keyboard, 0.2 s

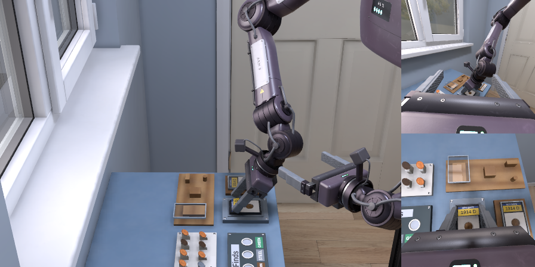R 78 910 1207, -53 84 7, 2 -7 100, 48. L 208 686 1027, -56 7 83, 83 6 56, 110. Camera 948, -1 51 86, 100 2 0

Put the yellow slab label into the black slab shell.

R> a2 f1 s2 k1 x2
